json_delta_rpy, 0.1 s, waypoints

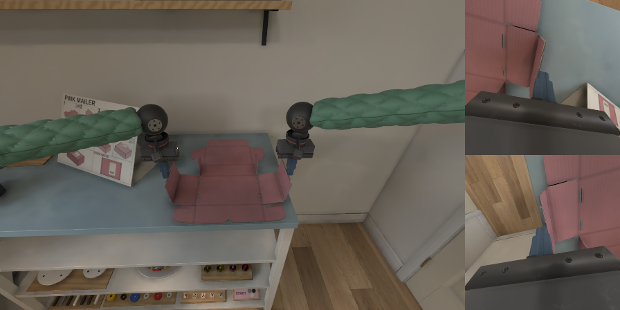R 703 -225 93, 0 0 -100, 0 100 0, 0. L 703 211 91, 0 0 -100, 0 100 0, 0. Base. Head -2 35. Camera 153 -3 562, 81 -3 -58, -3 -100 0

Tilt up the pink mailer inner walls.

{"right": {"position": {"x": -50.7, "y": 9.2, "z": -12.7}, "rotation": {"roll": -0.1, "pitch": 0.0, "yaw": 0.3}}, "left": {"position": {"x": -50.4, "y": -8.0, "z": -11.9}, "rotation": {"roll": -0.1, "pitch": 0.1, "yaw": 0.0}}, "base": {"forward": -0.1, "left": -0.2, "turn_left": 0.0}, "head": {"pan": -0.2, "tilt": 0.0}}
